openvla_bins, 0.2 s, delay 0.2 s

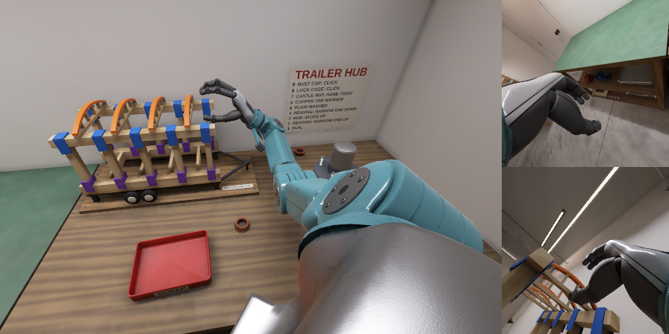R -122 -172 618, -99 7 -11, 2 -75 -66, 61, tips 15 8 124, 21 85 126, 4 85 125. L -538 390 39, 0 78 63, 87 31 -39, 50, tips 15 -14 124, 22 -80 125, 4 -79 126. Base. Head -60 39. Camera 519, 0 -78 -63

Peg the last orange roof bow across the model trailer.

135 127 127 128 128 128 212 128 119 128 129 137 128 128 138 128 128 128 128 128 128 128 134 128 128 128 128 128 128 128 128 128 128 128 128 128 128
